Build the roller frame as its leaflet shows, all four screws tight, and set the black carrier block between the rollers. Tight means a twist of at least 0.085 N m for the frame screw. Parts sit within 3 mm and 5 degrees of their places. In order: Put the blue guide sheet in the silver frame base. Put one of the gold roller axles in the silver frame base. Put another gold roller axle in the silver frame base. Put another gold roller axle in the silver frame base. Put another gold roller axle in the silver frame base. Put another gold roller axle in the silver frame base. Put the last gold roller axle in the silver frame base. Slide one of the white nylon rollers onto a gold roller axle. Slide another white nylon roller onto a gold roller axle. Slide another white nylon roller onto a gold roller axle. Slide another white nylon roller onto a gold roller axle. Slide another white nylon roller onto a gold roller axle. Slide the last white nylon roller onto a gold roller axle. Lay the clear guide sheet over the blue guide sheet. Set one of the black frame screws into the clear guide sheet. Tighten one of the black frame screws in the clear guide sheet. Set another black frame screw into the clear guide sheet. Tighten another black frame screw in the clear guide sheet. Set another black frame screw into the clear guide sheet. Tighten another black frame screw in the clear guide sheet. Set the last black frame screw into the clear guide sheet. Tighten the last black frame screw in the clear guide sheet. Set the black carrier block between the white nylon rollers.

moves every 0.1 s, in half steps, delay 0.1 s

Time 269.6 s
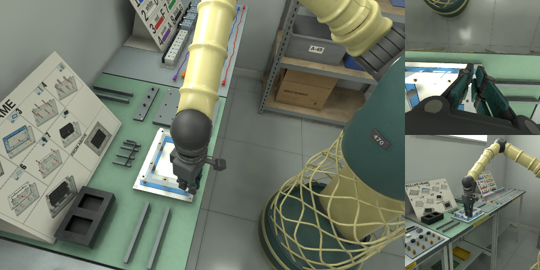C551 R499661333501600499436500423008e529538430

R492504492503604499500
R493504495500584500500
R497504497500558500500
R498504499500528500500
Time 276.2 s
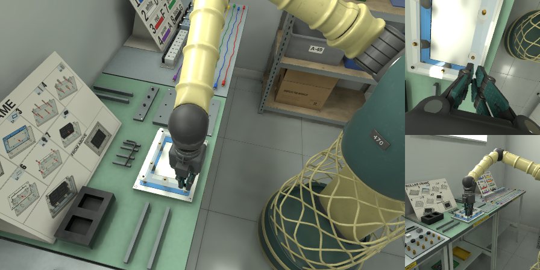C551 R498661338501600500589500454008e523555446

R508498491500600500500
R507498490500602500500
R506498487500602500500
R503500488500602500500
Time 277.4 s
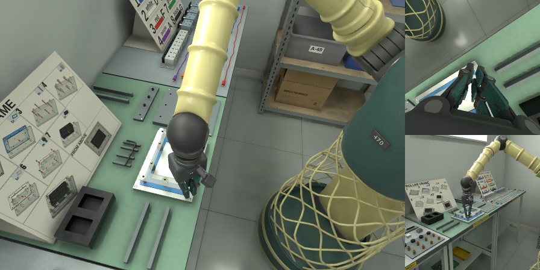C551 R498661332501600500405501468008e532533424

R498500499500528500500
hold
hold
R501500498500500500514
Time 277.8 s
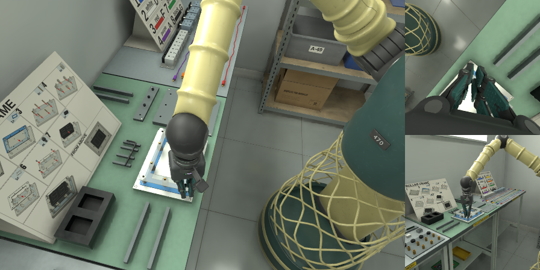C551 R497661332501600500402501480008e533532423

R501500498500500500510
hold
hold
R502498501500490500500
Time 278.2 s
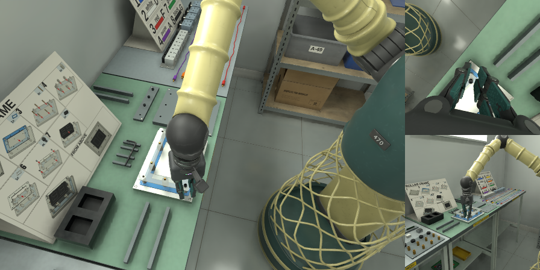C551 R497661332501600500402501480018e533532423

R504496500500466500500
R506498502500438500500
R507500505500410500500
R508500508500394500500
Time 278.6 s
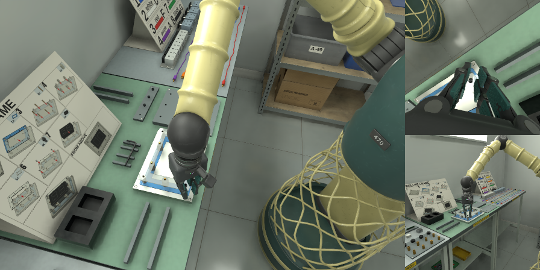C551 R498661332501600500415501447018e531534426

R507500509500392500500
R507500509498394499500
R503500508498396499500
R500500509500398500500
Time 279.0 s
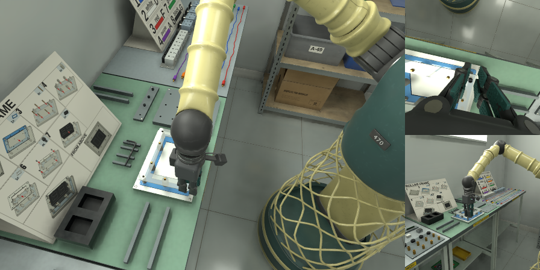C551 R500661335501600500491500400018e526545437

R500500511500398500500
R498500510500398500500
R494500508498398499500
R495502507498398499500
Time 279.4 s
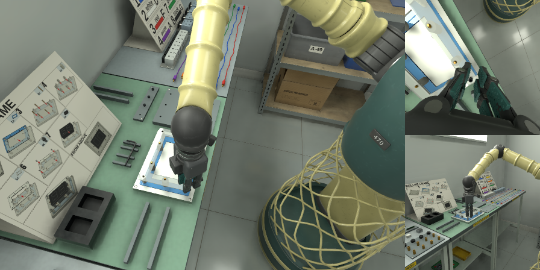C551 R499661337501600500564499423018e523553444

R493500506500398500500
R492500503500400500500
R490500502500402500500
R491500500500402500500
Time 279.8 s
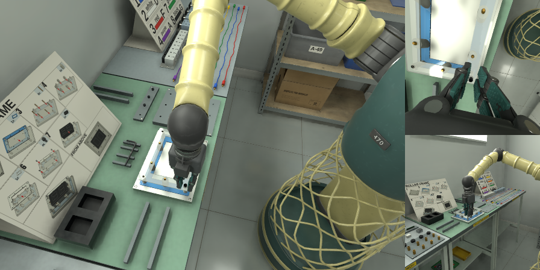C551 R497661338501600500598499480018e522558447

R490500498500404500500
R491500496500402500500
R492500494498402499500
R494500493500402500500
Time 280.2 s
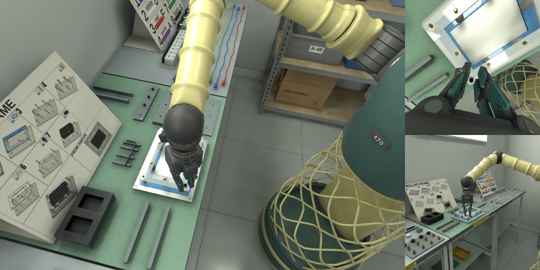C551 R495661337501600500580499560018e520564449

R494500493499400502500
R495500491499398502500
R498500490500398500500e492528499
R500500489500398500500
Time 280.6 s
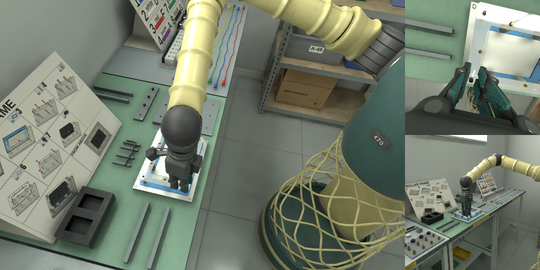C551 R494661336501600500514500599018e519569449

R500500489500398500500
R502500490500402500500
R504500491500418500500
R505500493500438500482
